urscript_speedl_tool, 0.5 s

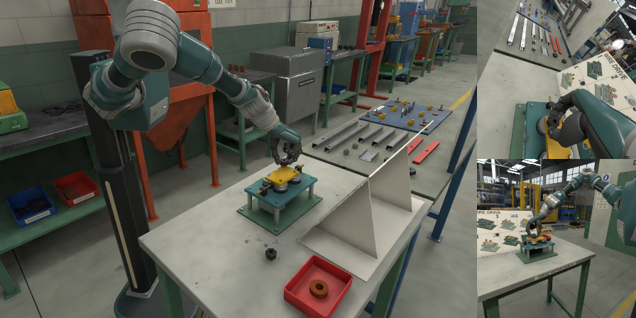R 128 420 794, -1 100 1, 97 1 23, 19, tips 14 29 125, 24 63 126, 6 63 126, -10 43 56, -22 42 51. Base. Camera 566, -1 46 89, 100 3 0

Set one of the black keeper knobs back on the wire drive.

speedl(in_tool([-0.003, 0.001, 0.002, -0.02, -0.01, 1.86]), a=5)
rq_move(242)
set_thumb([0.000, 0.000, 0.000])
set_index([0.000, 0.000, 0.000])
set_middle([0.000, 0.000, 0.000])
set_ring([0.000, 0.000, 0.000])
set_little([0.000, 0.000, 0.000])
set_base([0.000, 0.000, 0.000])
